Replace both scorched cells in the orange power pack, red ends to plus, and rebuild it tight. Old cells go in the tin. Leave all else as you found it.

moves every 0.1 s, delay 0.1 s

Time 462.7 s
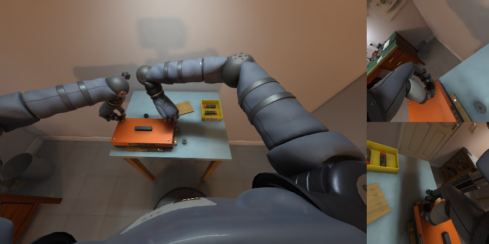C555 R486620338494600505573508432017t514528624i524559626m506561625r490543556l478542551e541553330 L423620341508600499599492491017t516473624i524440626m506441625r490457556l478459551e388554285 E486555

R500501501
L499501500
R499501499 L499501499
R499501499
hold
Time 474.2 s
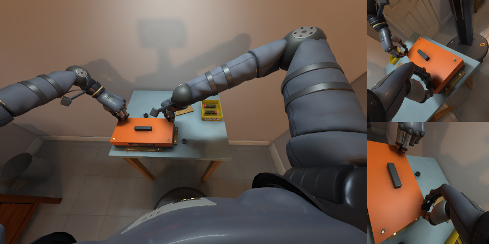C555 R485620338502600492462508592017t515530624i523563625m506561625r490543556l478542551e567539329 L424620341493600506414492550017t514470624i524437626m507439625r490458556l478458551e384554281 E486555

R500500499500558499500t501519494m500489495e456509506 L498500498498558501500t503482494r500499500e533499530
R501500499500558499500 L497500498499558501500
R501500499500557499500e461513501 L497500499499557501500e525495518
R500500499500539499500i499490497 L497500499499539501500
R500500499500516499500 L498499500499516502500
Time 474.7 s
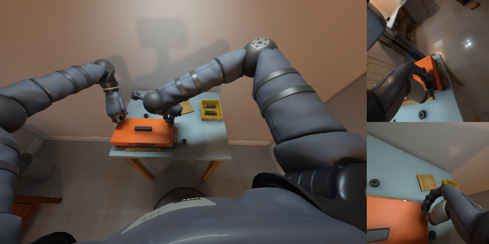C555 R485621338496600493555508583017t515530624i524562625m507561625r490543556l478542551e548545331 L424621341500600508493492599017t515470624i524437626m507439625r490457556l478458551e397553292 E486555

R500500499500503500500
hold
Rt501517495i498492497m499491496 Lt504484495i498511496m499509497
R500500499500499500500t500507498i499497499m499496499 L498500500500498500500t502493499i499505499m500504499
R500500499500497500500t500499500i500501500m500501500 L498500500500497500500t500501500i500499500m500499500
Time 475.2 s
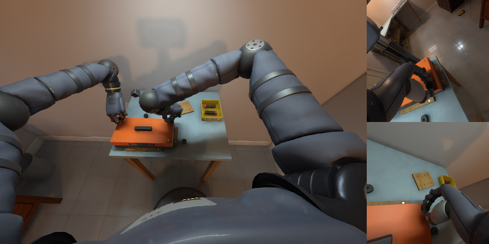C555 R485621338495600494557508582018t515529624i524563625m507561625r490543556l478542551e547546331 L424621341500600508495492600018t514471624i524437626m506439625r490457556l478458551e398553293 E486555

R500500500500491500500t500498500i500502500m500502500 L498500500500491501500t500502500i500498500m500498500
R499500500500482500500t500497500i500502500m501503500 L498500500500482501500t500503500i500497500m500497500
R499500500499467500500t500496500i500503500m500504500e521490500 L499500500500466500500t500504500i500496500m500497500e488502492
R499500500499451500500t500495500i500506500m500508500r500498503l500499503 L500500499500451500500t501505500i500493500m500491500r500502503l500501503
R499499500500443500500m499508500r501497504e542488497 L500499500500443500500m500491499r500503504e473502478
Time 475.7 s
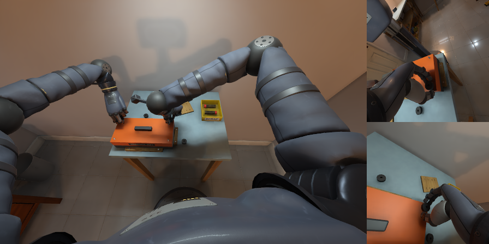C555 R485621338499600492513508599028t515524624i524568625m507568625r490542557l478541552e557542330 L423621341495600508450491586029t514476624i524431626m506433626r490458557l478459552e393554289 E486555

R500499499500441501500m499504500r500498506l501498505 L501499500499441499500i500497500m500494499r500502506l501502506
R500499500500443501500l500499503e540490493 L501499500500442499500m500499500r500501505e467499469
R500500500500445501500l500500503 L501499499500444499500m500501500r500500504l500500503
R499499499500452501500r500500502l500500502e520486493 L501499499500452499500l500500502e475494469
R499499500500463501500r500500502e507480494 L501500499500462499500m500501500r500500502
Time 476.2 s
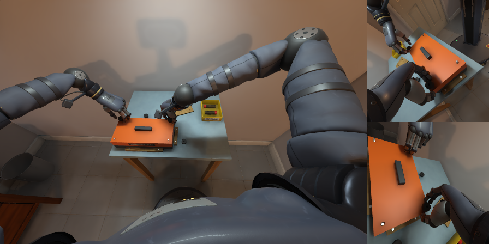C555 R485621337507600495423509563034t515522624i524571625m506572625r490540563l478540557e574536327 L423621341491600501400491503035t515478624i524428626m506428625r490460564l478460558e377553274 E486555

R500499501500470501500r500500502l501500501 L501499500500468499500r500500502
R500500501500471500500r500500502l501500501 L500500500500471499500l501500501
R500500500500471501500e503502500 L500499500500472499500e491489486
R500500500500472501500l500499501e510519502 L500500500500472500500
R501500500500472500500 L500500501500472500500e496482491
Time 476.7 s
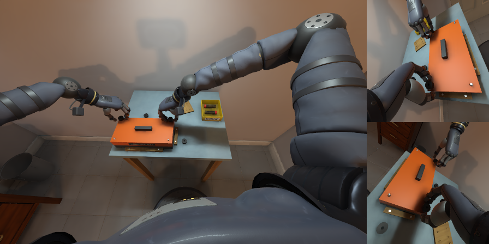C555 R485621338508600499401508514034t515522624i524571625m506572625r490540566l479539559e576534326 L424621341493600496414492450035t515478624i524428626m506428625r490460566l479461559e372548265 E486555

R501500500500471500500 L501500500500472500500
R500500499500471500500 L500499500500472500500
R500500499500470500500 L499500500500470500500
R500500499500468500500 L500500500500469500500e499495497
R500500499500468500500 L501500500500468500500e496508495
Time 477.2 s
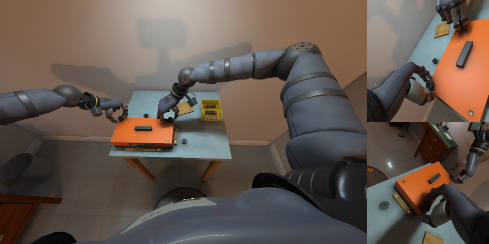C555 R485621338507600503409508460034t515522624i524571625m506572625r490540566l478539559e575548328 L424621341496600493452492413035t515478624i524428626m506428625r490460566l479461559e371541263 E486555

R500500500500466500500 L499500500500465500500
R500500500501462500500e476510505 L498500500500462500500e499503501
R500501500501460500500 L499500501500459500500
R501500500500454500500 L500500501500453500500
R501500500500447500500e459502503 L501500501500446500500e517502529
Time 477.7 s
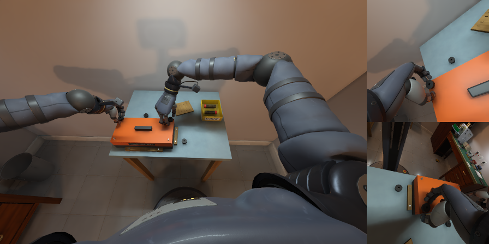C555 R485620338503600507459508409034t515522624i524571625m506572625r490540566l478539559e561554331 L423620341502600492523492403035t515478624i524428626m506429625r490460566l479461559e373544267 E486555

R500500500500442500500 L500500500500442500500
R500500500501441499500e456496499 L499500500500441501500e529503538
R501500500501441499500 L499500499500441501500
R501500501501442499500e470491496 L501499499500442500500
R501500501500458499500 L502500499499458500500
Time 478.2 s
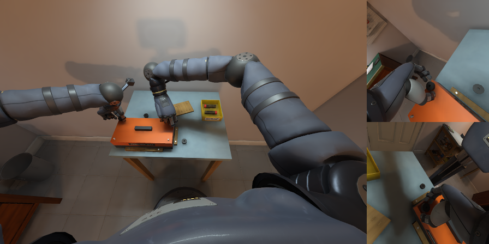C555 R485621338495600506561508421034t515522624i524571625m506572625r490540566l478539559e541552330 L423620341508600499596492475035t515478624i524428626m506428625r490460566l479461559e386547284 E486555

R500499500500482499500 L501500499499481500500
R500500500 L500500499499496500500
R501500500501500500500
hold
hold
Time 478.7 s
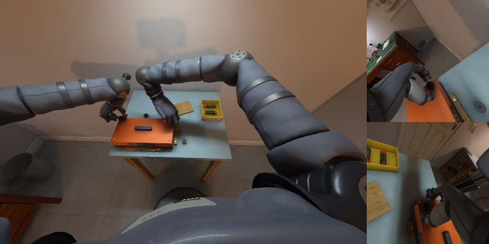C555 R485621338494600505573508432034t515522624i524571625m506572625r490540566l478539559e539551330 L423620341508600499599492491035t515478624i524428626m506429625r490460566l479461559e389548286 E486555

Rt500501500i499499500m500498500 Lt500499500i500503499m500501500
Rt500504500i499495500m500495500 Lt500495500i500506499m500504500
Rm500495500 L500500500i500505500m500504500
Rt500504500i500496500m500495500 Lt500496500i500504500m500504500
R500500500500501500500t500503500i500496500m500495500 L500500500500501500500t500496500i500504500m500504500
Rt500499500i500496500m500495500 Lt500496500i500505500m500504500
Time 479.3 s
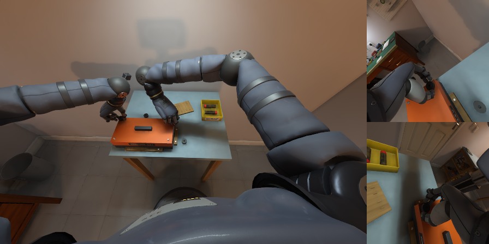C555 R485621338494600505573508432025t515526624i523566625m506565625r490540566l478539559e539551330 L423620341508600499599492491024t515473624i524435625m506433625r490460566l479461559e389548286 E486555

Ri500495500m500495500 Lt500501500i500504500m500505500
R500500500500501500500i500495500m500495500 L500500500500501500500i500499500m500505500
R500500500500503500500i500499500m500499499 L500500500500503500500m500505500
R499500500500506500500t501508499i500497499m500496498r500500499l501500499 L501500500500505500500t500493499i499504499m500501499
R499500500500513500500t502517496i499493497m500493496r500500497l501500497 L501500500500513500500t501487497i499508498m500504497r500500497l500500498e495495495
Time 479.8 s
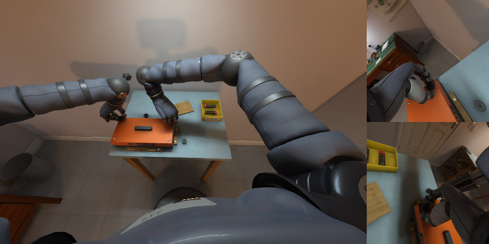C555 R485620338495600506570508429022t515525624i524562626m506562626r490540566l478539559e539552330 L423620341508600499599492487022t515474624i524436625m506438626r490460566l479461559e388548286 E486555

R500500500500523501500t502521494i498490496m499489495 L500501500500524500500t501489498i499506499m500504498
R500500500500538501500t502516495i498492497m499491496r500500497l501500497e519504503 L500500500500538500500t501488497i499506498m500505498r500500497l500500497
R499500500500551500500t501512497i499494498m500492497r500500497 L500500501500551500500t501486496i499507498m499506498r500500497e475492472
R499500500500557500500t502513497l501501498 L501500501500557500500t500486496i499508498r500500497l501499498
R499500500500558500500t502515496i499492498m500491496r500500497l500500498e543501501 L501500500500557500500t501484495i498509497m500507497r500500497l501499498e475495466
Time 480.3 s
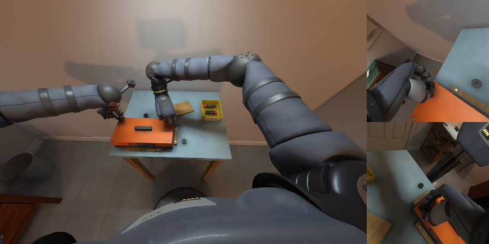C555 R485621338499600508512508401018t515528624i524561625m506561625r490540561l479539555e551554331 L423621341505600494570492429018t516471624i524438625m506438625r490460562l479461556e378545274 E486555

R500500501500556500500t502518494i498491497m499490495l500500498 L501500500500555500500t501482495i498510497m500508497r500500497l500499498
R500500501500553501500t502519494m499489495r500501497l500500498e542494496 L501500499500554499500t501480493i498511496m500509496l500500498e484492472
R500500501500546501500l500501498 L500500499500547499500t501481494r500499497l500500498
R501499501500538501500 L500500499500538500500i498512496l500499498
R501500501501534500500 L500500499500534500500e498495495
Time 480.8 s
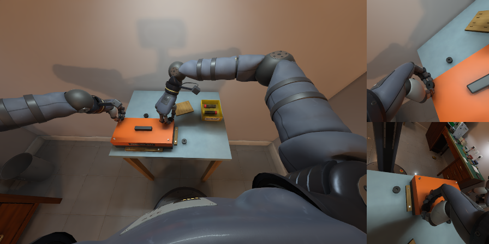C555 R485621338506600505426508433018t515529624i523561625m506561625r490541558l479540552e570551329 L424621341498600493483492402017t516469624i524437625m506438625r490459558l479459553e371542263 E486555

R501500501501533500500r500501499l500501499 L500500499499533499500
R501499500501533500500e514475495 L500500499499532499500r499499499l500499499
R501500501501533500500 L501500499499532500500e501509504
R501500501501533500500r499501499l500501500 L500500499500533500500
R501499500501531500500e496464495 L500500498500531500500
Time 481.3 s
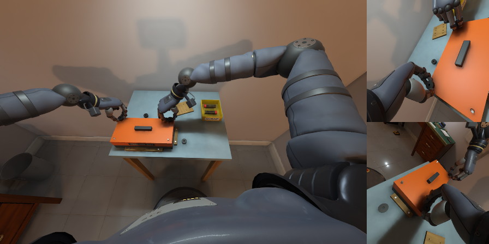C555 R485621338508600501401508488018t515529624i523561625m506562625r490541557l478541551e576539327 L424621341494600495429492430017t515469624i525437625m506438625r490458556l478458551e371545264 E486555

R502500500500528500500 L500500498499528500500
R502500500500526500500e493480497 L500500498499527500500e506510512
R502500499500526499500e502502500 L500500498499527500500
R502500500500529499500e506515502 L500500498499529500500
R502500500501534499500 L500500498499534500500
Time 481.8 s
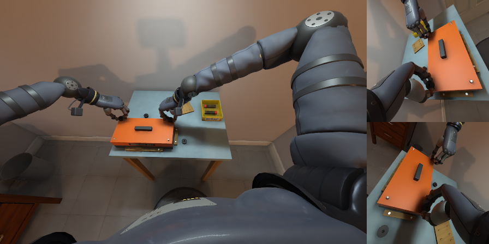C555 R485621338507600496408508539017t515529624i523561625m506562625r489542556l478542551e575534326 L424621341492600499404492475017t515469624i525437625m506438625r490458556l478458551e374550269 E486555

R502500500501538499500 L500500498499539501500
R502500500501544499500 L499500498499544501500
R502500500501552499500e473511508 L499500498499551501500e528502533
R502500500500557499500 L499500498499556501500
R501500499500558499500e457509506 L499500498499558501500e534498530
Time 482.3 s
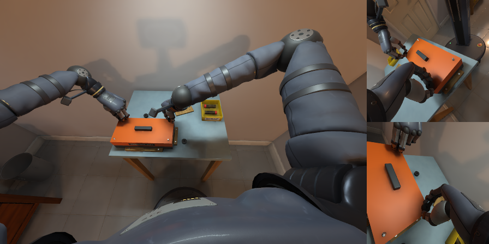C555 R485621338502600492466508594018t515529624i523562625m506562625r489542556l478542551e565541329 L424621341493600505416492553017t514469624i525438625m506438625r490458556l478458551e387554284 E486555

R501500499500558499500 L498500498500558501500t502485495i497511497m500508497r500499499
R501500499500558499500t500514496i499492497m500490496r500501500e459512502 L498500499500558501500t503482494i497511496e524494521
R501500498500545499500t500516495i499491497 L498500499499545500500t503481493m500509496r500499500
R501499498500522499500t500518494m499489495 L499500500499522500500t504483495i498509497m500507497
R500499498500505499500 Lt504481494i498510496m500508497
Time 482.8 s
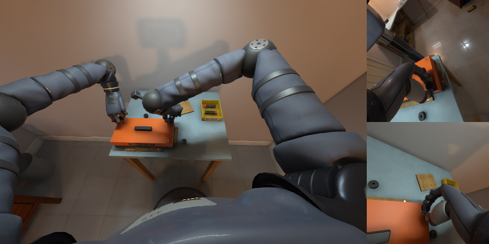C555 R485621338495600494556508582018t515529624i524561625m507562625r490543556l478542551e548546331 L424621340500600507494493600017t513470624i523439625m506438625r490457556l478458551e398552293 E486555

Lt504480494i498511496m500509497
hold
Rt500509498i499495499m500494498 Lt502490497i499506498m500504498
R501500499500498500500t500499500i500499500m501500500 L499500500501498500500t500500499i500500501m500500499
R500500499500493500500t500498500i500501500m500501500 L499500500501493500500t500502500i500498500m500498500
R500500499500485500500t500498500i500503500m500503500 L500500499501485500500t500502500i500498500m500498500
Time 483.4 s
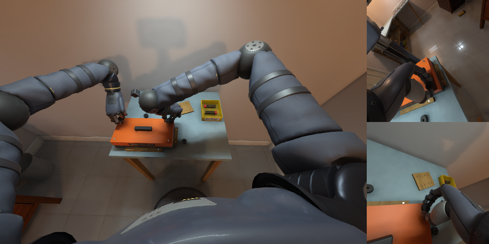C555 R485621338496600494556508582020t515527624i524562625m506562625r490543556l478542551e548546331 L424621341499600508494492600020t513472624i523437626m506437625r490457556l478458551e398552293 E486555

R500500500500471500500t500497500i500504500m499504500 L500500500501471500500t501503500i500496499m500497500e490503494
R499500500500455501500t500495500i500507500m500507500r500499502l500499501e530487499 L501500500500455500500t501506500i500493500m500493500r500501502l500501501
R499499500500444501500t500497500i500506500m500506500r500498504l501498505 L501500500500445500500t501505500r500503503l501502504
R500499500500441500500r500499503l500499503e544489495 L501500500501441499500t501502500r500502506l500501503e470500473
R500499499500442500500r500499506l501498503 L501499501501442499500i500498500r500501504l501502505
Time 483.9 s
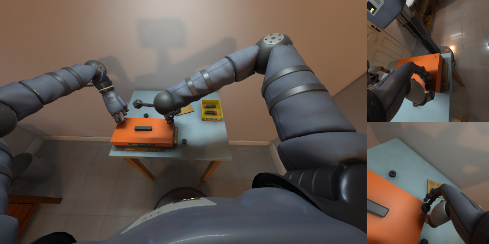C555 R485621338501600492487508599032t515523624i524570625m506570625r490541559l478540554e564540329 L423621340493600505429492570033t514478624i523430625m506430625r490459559l478459553e387554285 E486555

R499499499500444501500m501501500l501498503e536491492 L501499500501444499500l500500503
R500499500500449501500r500499505 L501499500501449499500r500500502l500500503
R500499500500459501500r500500502e511482494 L501499500501459499500r500500502l500500502e480493474
R500499500500467501500r500500502l500500502 L501499501501468499500r500500502
R500499500500471500500r500500501 L500499500500471499500r500500502
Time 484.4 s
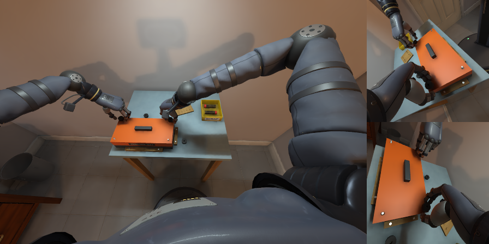C555 R485621338507600496414508551034t515523624i524571625m507571625r490540565l479538558e574533326 L424621341491600499401491488034t514477624i523429625m506429625r490460563l478460558e375551270 E486555

R499500501500472500500 L500500500500471500500r500500502l501500501
R499499501500472501500l500501501e507514501 L500500500500472500500r500500502e492488487
R500500500500472501500 L500499500501472500500l500501501e495481489
R502501499500471500500 L501499500500472500500
R501500499500471500500 L501499500500472500500e500480496
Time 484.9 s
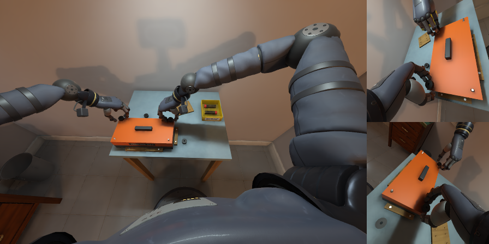C555 R485621338508600500400508501034t515523624i524571625m507571625r490540566l478539560e577540327 L423621341493600496421492439034t514477624i523429625m506429625r490460566l478461560e371544264 E486555

R500500499500470500500 L500500500500471500500
R500500500500469500500 L500500500500470499500l501500500e501490499
R500500500500469500500 L500501500500469499500e497505496
R500500500500468500500 L499500500500468500500
R500500499500465500500 L499500500500464500500
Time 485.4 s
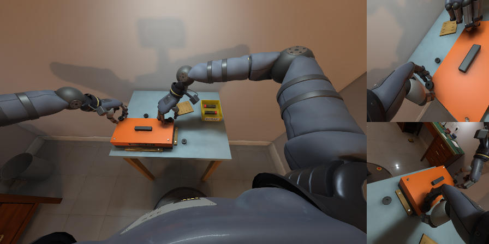C555 R485621338507600504415508448034t515523624i524571625m507571625r490540566l478539560e572551329 L424621340497600493464492407034t514477624i523429625m506429625r490460566l479461560e371541263 E486555

R500500499500462500500 L500499501500461500500
R500500500500459500500e468504504 L500500501500458500500
R501501500501451500500 L499500501500451500500
R501500500501444500500e457502502 L499500501500444500500
R500501500500441500500e456499500 L500500500500441501500e526504536
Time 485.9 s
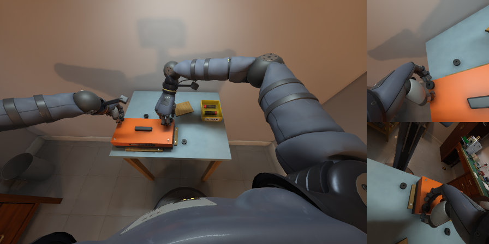C555 R485622338501600508479508403034t515523624i524571625m507571625r490540566l478539560e554555331 L423622341504600493543492410034t514477624i523429625m506429625r490460566l479461560e377544272 E486555

R501500501500441499500 L500500499500441501500
R501499501501441499500e467493497 L500500499500441500500e528507532
R501500500501448499500 L501500498499448500500
R500500500501470499500 L501499499499470500500
L501501499499490500500
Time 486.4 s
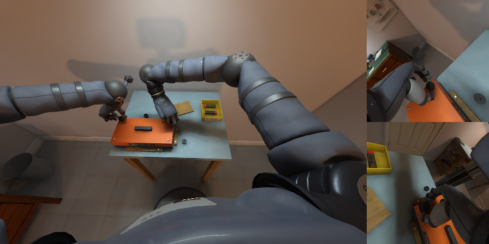C555 R485621338494600505571508430034t515523624i524571625m507571625r490540566l478539560e539552330 L424621341508600500599492487034t514477624i523429625m506429625r490460566l479461560e389547286 E486555

R501500500500499500500 L500500500
hold
hold
Rt500504501i500495500m500495500 Lt501496500i500504500m500504500
R500500500500501500500
